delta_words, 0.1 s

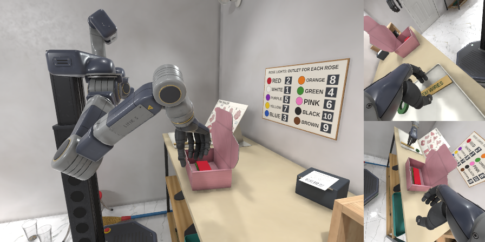R 13 213 491, 0 100 0, 47 0 88, 42, tips 15 18 124, 21 75 126, 4 75 126, -12 76 121, -27 77 109. L 7 371 1171, 0 100 0, -13 0 99, 39, tips 15 -20 124, 24 -74 125, 7 -74 125, -10 -40 66, -21 -39 60. Base. Camera 414, 0 21 98, 100 2 0

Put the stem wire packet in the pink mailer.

R right 0 close 1t500500500i500501500r500500500l500500500 L left 2 down 17 near 1 tipaway 0 open 1t500500500i500500500m500501500r500500500l500500500 B500500500
